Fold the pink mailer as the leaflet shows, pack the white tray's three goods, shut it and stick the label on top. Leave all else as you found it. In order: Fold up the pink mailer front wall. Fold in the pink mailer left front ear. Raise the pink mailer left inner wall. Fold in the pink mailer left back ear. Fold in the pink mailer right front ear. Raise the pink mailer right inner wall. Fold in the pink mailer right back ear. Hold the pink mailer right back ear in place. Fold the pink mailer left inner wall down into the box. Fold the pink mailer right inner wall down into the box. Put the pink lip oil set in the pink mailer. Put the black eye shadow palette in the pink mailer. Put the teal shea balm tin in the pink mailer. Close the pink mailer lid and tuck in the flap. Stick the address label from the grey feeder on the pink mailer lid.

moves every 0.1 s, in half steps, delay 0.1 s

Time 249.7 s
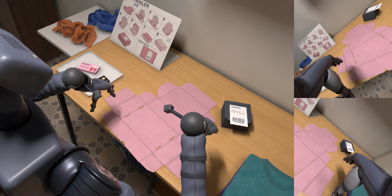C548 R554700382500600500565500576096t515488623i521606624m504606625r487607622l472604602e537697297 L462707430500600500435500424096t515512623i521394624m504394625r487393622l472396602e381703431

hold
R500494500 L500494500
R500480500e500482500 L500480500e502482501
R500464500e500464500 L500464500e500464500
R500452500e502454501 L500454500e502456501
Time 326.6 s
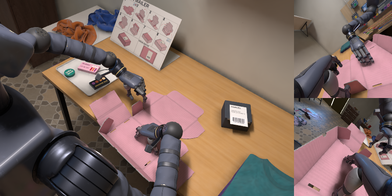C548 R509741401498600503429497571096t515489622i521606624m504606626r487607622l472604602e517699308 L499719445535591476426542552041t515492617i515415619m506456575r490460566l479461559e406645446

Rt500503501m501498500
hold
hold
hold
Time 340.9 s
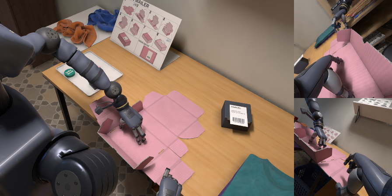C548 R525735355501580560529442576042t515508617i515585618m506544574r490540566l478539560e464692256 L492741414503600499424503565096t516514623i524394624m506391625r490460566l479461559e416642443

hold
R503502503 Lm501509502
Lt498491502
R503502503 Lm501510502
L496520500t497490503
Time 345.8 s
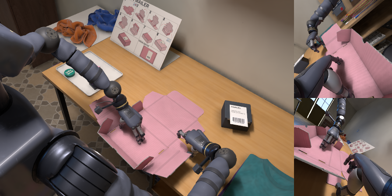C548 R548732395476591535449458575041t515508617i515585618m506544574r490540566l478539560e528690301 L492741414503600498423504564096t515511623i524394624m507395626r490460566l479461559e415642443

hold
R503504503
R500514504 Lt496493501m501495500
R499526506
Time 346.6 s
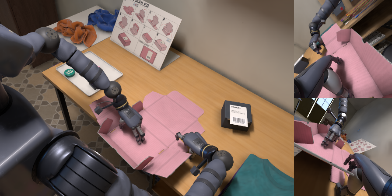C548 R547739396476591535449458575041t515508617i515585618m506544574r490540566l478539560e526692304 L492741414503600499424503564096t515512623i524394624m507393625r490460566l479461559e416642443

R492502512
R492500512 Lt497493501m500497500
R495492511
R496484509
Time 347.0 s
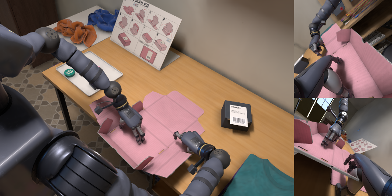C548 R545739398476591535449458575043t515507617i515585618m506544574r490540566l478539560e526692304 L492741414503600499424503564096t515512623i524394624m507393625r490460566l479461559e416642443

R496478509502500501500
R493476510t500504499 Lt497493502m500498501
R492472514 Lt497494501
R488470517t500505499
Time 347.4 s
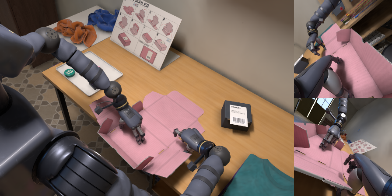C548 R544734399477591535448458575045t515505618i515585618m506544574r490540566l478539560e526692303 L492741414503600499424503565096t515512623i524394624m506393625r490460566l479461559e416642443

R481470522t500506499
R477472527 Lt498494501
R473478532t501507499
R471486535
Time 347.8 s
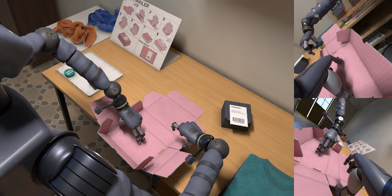C548 R541726402477591534448459575043t515507617i515585618m506544574r490540566l478539560e527691303 L492741414503600499424503565096t515512623i524394624m506393625r490460566l479461559e415642443

R468494538t501505499 Lt498496500
R468502538
R470506537t500498501 Lm501499500
R472510533t500495502 Lt496496500
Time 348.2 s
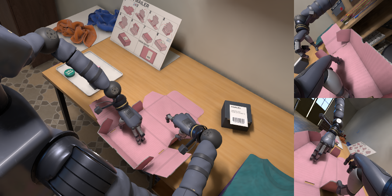C548 R534722409477591535448458575034t516516615i515585618m506544574r490540566l478539560e526692307 L492741414503600499424503565096t515512622i524394624m506392625r490460566l479461559e416642443

R474516534t499493502
R474524532t499492502 Lt497495501m501500501
R478532530t498490502 Lt498495501
R481538527t498489502
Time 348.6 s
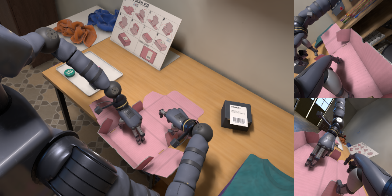C548 R528724415476591535448458574034t516515616i515585618m506544574r490540566l478539560e524694311 L492741414503600499424503564096t514512622i524394624m506392625r490460566l479461559e416642443

R484544521t498489501 Lm500501501
R485540519
R487540518t499498500
R491538516t500500499
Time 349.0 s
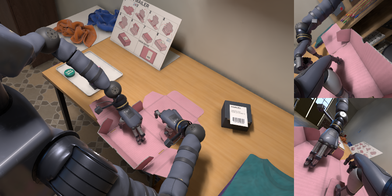C548 R524733420476591535449458575046t514503618i515585618m506544574r490540566l478539560e519696316 L492741414503600499424503565096t515513622i524394624m507393625r490460566l479461559e416642443

R496526509t500502499
R502506501t501503499 Lm500501501
R517476486t501503500
R535446470t501503500e532484464
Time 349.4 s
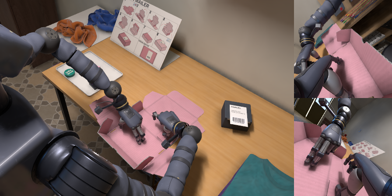C548 R523735421476591535449458575044t514505617i515585618m506544574r490540566l478539560e519696316 L492741414503600499424503565096t515513622i524394624m506393625r490460566l479461559e416642443

R553450451
R559470443499500502500
R552482453492496503500
R540486470484492502500 Lt498494501m500502501
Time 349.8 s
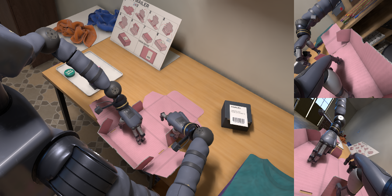C548 R533726410476591534449458575042t515508617i515585618m506544574r490540566l478539560e527692308 L492741414503600499424503565096t515513622i524394624m506393625r490460566l479461559e416642443

R526482490473488501500
R516476503466484502500
R512472508464482501500
R509472509466482502500
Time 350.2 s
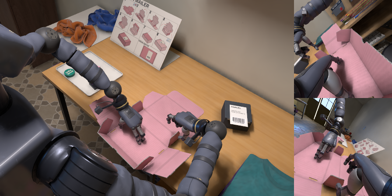C548 R538722407473595516443471576042t515508617i515585618m506544574r490540566l478539560e533686313 L492741414503600499424503565096t515513622i524394624m506393625r490460566l479461559e416642443

R509472509465484504500
R509472509463484503500
R510474507464482501500
R508476506469484501500 Lt499494501
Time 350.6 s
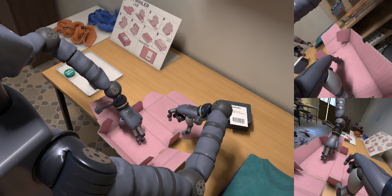C548 R539715407471595488433489574042t515508617i515585618m506544574r490540566l478539560e538676328 L492741414503600499424503565096t515513622i524394624m506393625r490460566l479461559e416642443

R506484505479490502500 Lm500503502
hold
hold
R502504501
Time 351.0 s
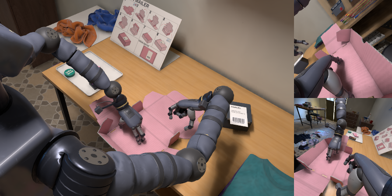C548 R540711407472591471428500569042t515508617i515585618m506544574r490540566l478539560e538670338 L492741414503600499424503565096t515512622i524394624m506393625r490460566l479461559e416642443

hold
hold
Lm500504501
hold
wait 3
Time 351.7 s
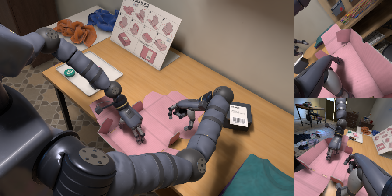C548 R540711407472591471428500569042t515508617i515585618m506544574r490540566l478539560e538670338 L492741414503600498424503565096t515513622i524394624m506393625r490460566l479461559e416642443

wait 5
Lt498494502
hold
Lm500504502
hold
Lt498494501
hold
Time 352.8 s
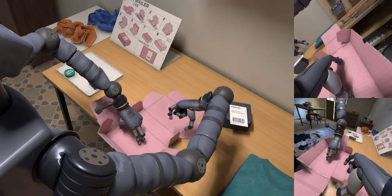C548 R540711407472591471428500569042t515508617i515585618m506544574r490540566l478539560e538670338 L492741414503600498424504565096t515513622i524394624m506394625r490460566l479461559e416642443

hold
hold
hold
hold
hold
hold
Lm499504501
hold
hold
hold
Lm500504502
Lt499494501
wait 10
Lm500504501
hold
hold
hold
hold
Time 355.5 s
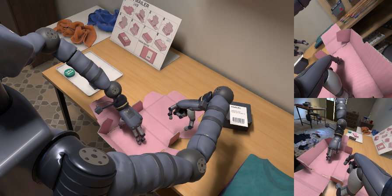C548 R540711407472591471428500569042t515508617i515585618m506544574r490540566l478539560e538670338 L492741414503600498424503565096t515513622i524394624m506393625r490460566l479461559e416642443

hold
hold
hold
hold
Lm500505502
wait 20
Lt498494501
hold
hold
hold
hold
hold
hold
hold
hold
hold
hold
hold
hold
Lm500506501
hold
hold
hold
hold
hold
Lm500506502
hold
hold
hold
hold
Lm500506502
hold
hold
hold
hold
hold
Lm500506503
hold
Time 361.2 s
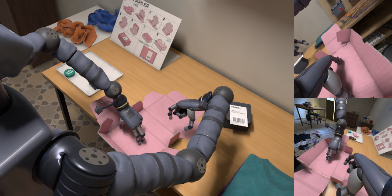C548 R540711407472591471428500569042t515508617i515585618m506544574r490540566l478539560e538670338 L492741414503600498424503565096t515513622i524394624m506394625r490460566l479461559e416642443

hold
hold
Lt498494501
Lm500505501
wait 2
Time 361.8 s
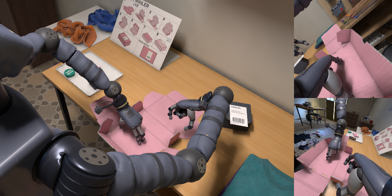C548 R540711407472591471428500569042t515508617i515585618m506544574r490540566l478539560e538670338 L492741414503600498424504565096t515513622i524394624m506394626r490460566l479461559e415642443

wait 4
Lm500505501
hold
hold
hold
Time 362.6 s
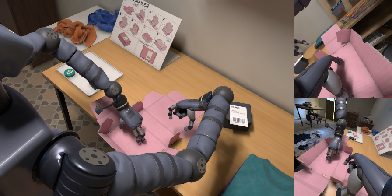C548 R540711407472591471428500569042t515508617i515585618m506544574r490540566l478539560e538670338 L492741414503600498424503565096t515513622i524394624m506394625r490460566l479461559e416642443

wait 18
Lm499505502
hold
hold
hold
Lm500505502
hold
hold
hold
hold
hold
hold
hold
Lt499494501
Rt501499501i500502501m500500501
Rt501495504i501508505m499501515r500498507l501499502
Rt501488507i504515507m498519539r499505532l502496516
Rt497484505i505516504m498543547r497534553l499514542
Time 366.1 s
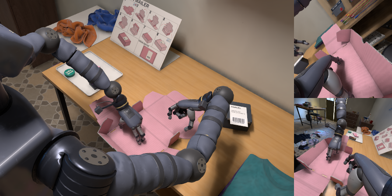C548 R540711407472591471428500569053t516502621i516595623m505545592r489538577l479537564e538670338 L492741414503600498424503565096t515512622i524394624m506393625r490460566l479461559e416642443

Rt500487502i505508502m499553534r498558546l493549545 Lm500505501
Rt502492500i503504500m500541513r499555524l492563526
Rt501496500i501502500m500522501r499533504l493549503
Rm500513499r500515498l499521495
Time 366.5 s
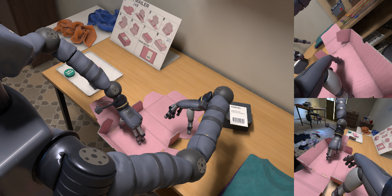C548 R540711407472591471428500569096t516489623i521604625m504597626r488594623l473589608e538670338 L492741414503600498424503565096t515513622i524394624m506393625r490460566l479461559e416642443

Rm500507500r500509498l501508497
Rm500504500l501505497
hold
Rr500501500 Lm500506502
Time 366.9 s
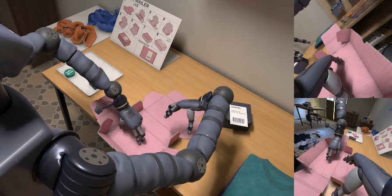C548 R540711407472591471428500569096t515488623i521605624m504606625r488606621l473602603e538670338 L492741414503600499424503565096t515513622i524394624m506393625r490460566l479461559e416642443

hold
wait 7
R504514502t500511502i500495501m500495500r500494500l500496502
R504524502
R502530501500498500500t500510501i500496500m500495500r500494500l500495502
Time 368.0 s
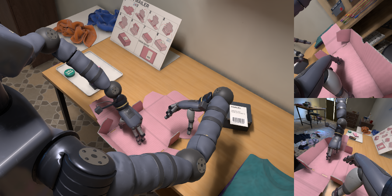C548 R540714407472591471428500569090t515496624i520599626m504603625r488602621l473598606e538670338 L492741414503600498424503565096t515513622i524394624m506393625r490460566l479461559e416642443

R503528503t500506500m500495500r500494500l500495502
R503528503500498500500t500504500m500495500r500494500l499495502
R504528502t500506500m500495500r500494500l499494502
R504528502t500506500i501504498m500495500r500494500l499495501
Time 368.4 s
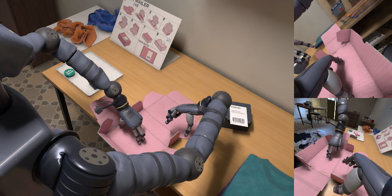C548 R540719407472591470427500568079t515502624i520595627m504597625r488595621l473588609e536671339 L492741414503600498424503565096t515513622i524394624m506393625r490460566l479461559e416642443

R504528502500498500500t500505500m500495500r500494500l500498500
R504526502t500505500i501508498m500495500r500494500
R503524503t500504500m500495500r500494500l499503498 Lt499494501
R501524503t500504500i500507498m500495500r500494500l499503498
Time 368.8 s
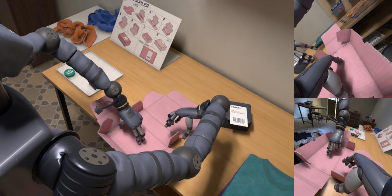C548 R541724407473591470426500567072t515508624i521599626m504591625r488589621l474583611e535671341 L492741414503600498424503565096t515513622i524394624m506393625r490460566l479461559e416642443

R502520501t500504500m500495500r500495500l499503498
R502518501t500504500m500495500r500495500l499508498
R504516502t500504500m500495500r500495500
R504516502t500503500m500495500r500495500
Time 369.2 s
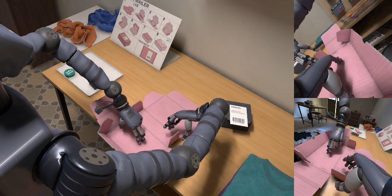C548 R541728407473591470426500567066t515513624i521603625m504585625r488581621l473588610e534672342 L492741414503600498424503565096t515513622i524394624m506393625r490460566l479461559e416642443

R503514503t500503500m500495500r500495500
R501516503t500503500m500495500r500495500 L498522499
R501514503t500503500m500495500r500495500 L498524499501500503500
R504510502m500495500r500495500 L497526497e502520495
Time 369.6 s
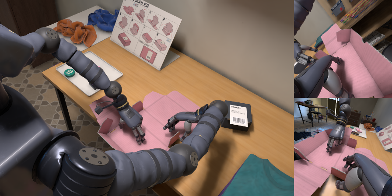C548 R540731407473592470426500567060t515517624i521603625m504578625r488575621l472590609e533672343 L492741414503600499424503565096t515513622i524394624m507393625r490460566l479461559e416642443

Rt500502500m500495500r500496500 L496526498500502504500e502522495
Rt500502500m500495500r500496500 L496528498e505522494
Rt500498500m500495500r500496500 L496530498502500505500e505522494
Rm500495500r500496500 L496532498e501522494
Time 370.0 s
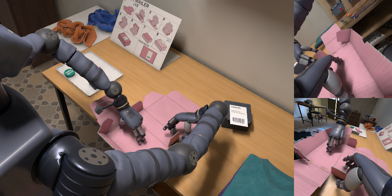C548 R541731407473592470426500567055t515518624i521603625m504573625r488570621l472590609e533672344 L492741414503600499424503565096t515513622i524394624m507394625r490460566l479461559e415643443

Rm500495500r500496500 Lm499505503e508522493
Rm500495500r499496500 L496534500503502508500e506520492
Rt500499500m500495500r499496500 L496536500
Rm500495500r500496500
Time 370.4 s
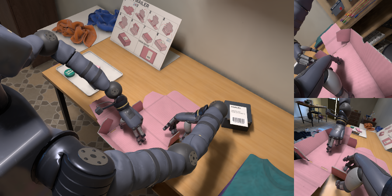C548 R540731407473592470426500567054t515516624i521603625m504566625r487565621l472590609e533672344 L493741414503600500424503565096t515512622i524394624m507395625r490460566l479461559e414645443

Rm500495500r500496500 Lm498504503
Rm500495500r500496500 Lm498503503
Rm500495500r500496500
Rm500495500r500496500
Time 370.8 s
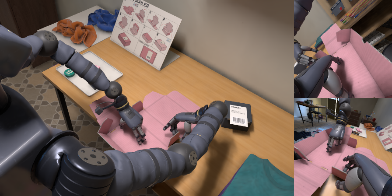C548 R540731407473592470426500567052t515515624i521603625m504560625r487560621l472590609e533672344 L492741414503600500424503565096t515512622i524394624m507395625r490460566l479461559e414645443

Rm500495500r500495500
Rm500495500r500495500 Lt499495501m498502503
Rm500495500r500495500
R505506502m500497500r500498500
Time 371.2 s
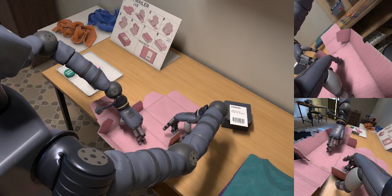C548 R540731407473592470426500567049t515515624i521603625m504554626r488554622l472590609e533672344 L492741414504600499424503565096t515512622i524394624m507395625r490460566l479461559e414645443

R507508503t500510499i500495502m500499499r500519500 Lm498501503
Rt500505500i500496500m500498500r500499500l501495500
Rt500505500i500496500r500495500 Lm497501503
Rt500503500i500497499r500494500l500495500 Lm497500502
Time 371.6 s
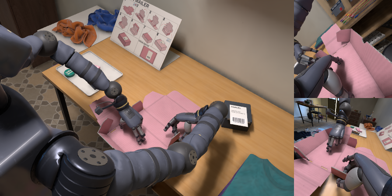C548 R541731407473592470426500567039t515521624i521599626m504552625r487561622l473587609e533671344 L492741414504600499424503565096t515511622i524394624m507395626r490460566l479461559e414646443

Rt500504500i500496500r500494499l500495500 L496538498
Ri500495500l500495500
Rt500503500i500495500l500495500
Rt500504500i500495500l500495500 Lt500496501m497499502
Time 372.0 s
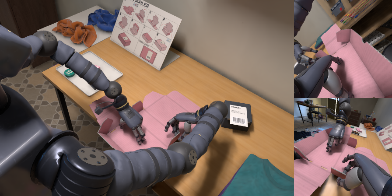C548 R541731407473592470426500567032t515525624i521593625m504551626r487552621l472580609e533671344 L492741413504600499424503565096t515511622i524394624m506395626r490460566l479461559e414646443

Ri500495500l500495500
Rt500504500i500495500l500495500
Rt500504500i500495500l500495500
Rt500504500i500495500l500495500 Lm497498501
